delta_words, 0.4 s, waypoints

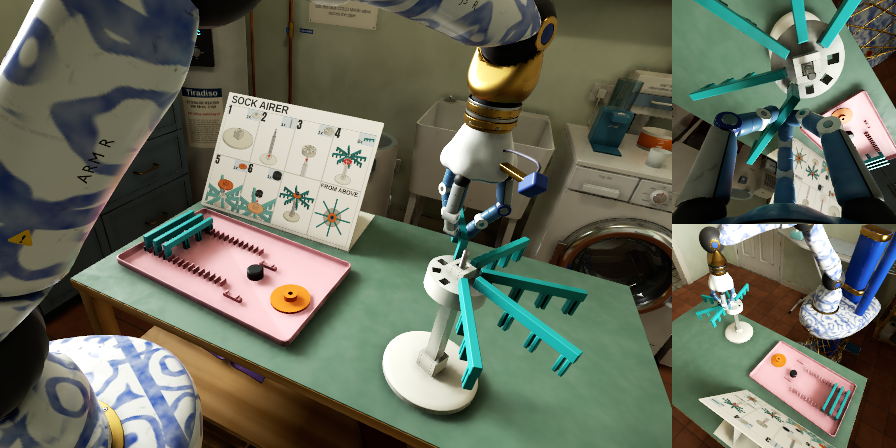R 195 273 452, 3 100 5, -98 2 18, 4, tips 0 -15 145, 5 5 145, -6 6 143. Camera 514, 4 53 85, 100 -8 0

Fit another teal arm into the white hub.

R down 8 tipaway 0 open 5t500519489i479485482m518488486
